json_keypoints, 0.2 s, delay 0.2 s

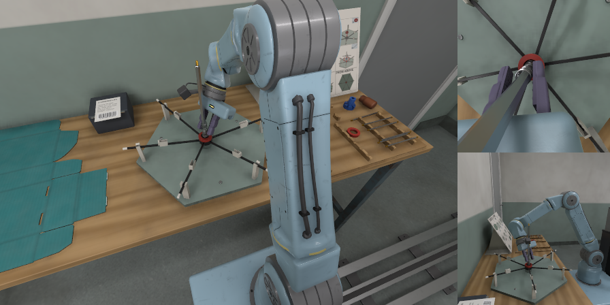R 498 73 838, -26 46 -85, 87 49 1, 29. Base. Camera 14 159 1268, 63 -22 -75, -33 -95 0
{"arm": {"points": [528.7, 18.0, 939.9, 476.8, 61.3, 837.8, 519.3, 85.4, 838.1]}, "base": [0.0, 0.0, 0.000]}

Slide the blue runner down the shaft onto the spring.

{"arm": {"points": [534.4, 16.0, 947.4, 482.4, 59.4, 845.3, 525.0, 83.5, 845.6]}, "base": [0.0, -0.2, 0.000]}
